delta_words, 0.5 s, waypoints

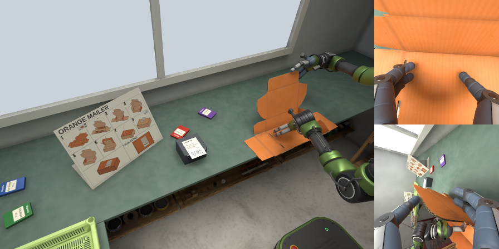R 564 628 1066, -86 44 -26, 31 85 42, 66, tips 0 -42 145, 12 41 147, -12 41 146. L 529 864 874, -26 86 44, 90 5 43, 87, tips 0 53 145, 12 -50 147, -12 -53 145. Base. Camera 1685, 0 68 73, 100 0 0

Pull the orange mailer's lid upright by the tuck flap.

R left 5 down 4 near 20 tipnear 16 ccw 2 tipright 18 open 1t500501500i500500500m500500500 L left 2 down 15 near 3 tipnear 1 close 4t500498501i500500500m500504501 B500500500
